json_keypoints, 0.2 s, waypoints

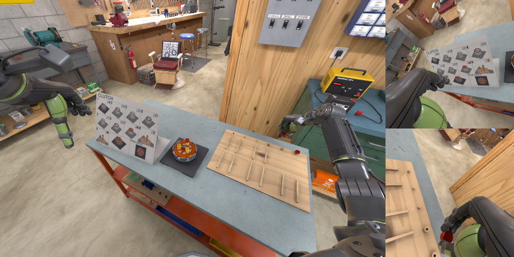R 514 -589 143, -1 -1 -100, 100 3 -1, 14, tips 15 31 124, 24 58 126, 7 63 125, -10 41 58, -22 41 52. L 424 192 427, 0 0 -100, -100 0 0, 96, tips 15 12 123, 21 -106 124, 4 -106 125, -13 -107 122, -28 -104 102. Base. Camera 104 -20 657, 72 -16 -67, -22 -97 0
{"right": {"points": [514.3, -588.0, 263.2, 496.5, -589.9, 143.3, 530.9, -588.7, 143.1], "thumb": [15.3, 31.0, 124.4], "index": [23.8, 57.9, 125.7], "middle": [6.8, 62.8, 125.3], "ring": [-10.1, 40.7, 57.5], "little": [-21.7, 41.1, 51.9]}, "left": {"points": [424.4, 191.9, 546.8, 365.9, 191.5, 427.1, 481.9, 191.5, 426.6], "thumb": [15.0, 12.0, 123.1], "index": [21.1, -105.6, 124.2], "middle": [4.0, -106.2, 125.3], "ring": [-12.6, -106.9, 121.5], "little": [-28.2, -104.4, 102.2]}, "base": [0.0, 0.0, 0.000]}

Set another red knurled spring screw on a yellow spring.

{"right": {"points": [522.8, -534.1, 263.6, 512.3, -535.6, 143.6, 532.5, -533.1, 143.6], "thumb": [16.3, 41.0, 121.4], "index": [22.8, 53.0, 124.0], "middle": [5.8, 56.8, 123.3], "ring": [-10.1, 41.7, 56.5], "little": [-21.4, 41.3, 51.3]}, "left": {"points": [424.2, 192.3, 546.8, 365.8, 191.7, 427.0, 481.8, 191.7, 426.6]}}
